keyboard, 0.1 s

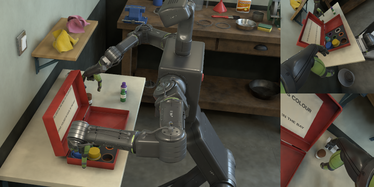R -195 1025 1662, 0 100 0, -98 -1 20, 59, tips 14 10 125, 24 84 126, 7 84 125, -10 40 66, -22 39 60. L -162 962 1076, -1 100 0, 18 0 -98, 63, tips 15 -8 125, 24 -85 126, 7 -86 126, -10 -40 66, -22 -39 60. Base. Camera 1965, 3 53 85, 100 -5 0

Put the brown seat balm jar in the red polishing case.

R> a4 f2 w2 e1
